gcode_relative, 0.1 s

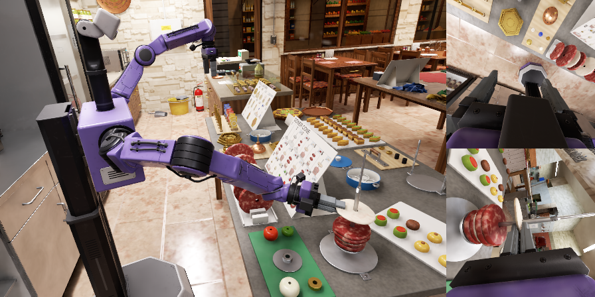R 640 -572 170, 70 -70 -13, 9 -9 99, 8. L 577 318 457, 0 0 -100, 0 -100 0, 94. Base. Camera 85 -1065 693, 33 85 -42, 92 -39 -6

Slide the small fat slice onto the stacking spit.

T1 G91 G1 X0.1 Y0.1 Z-7.9 A-0.3 B0.0 C-0.1 S0.0
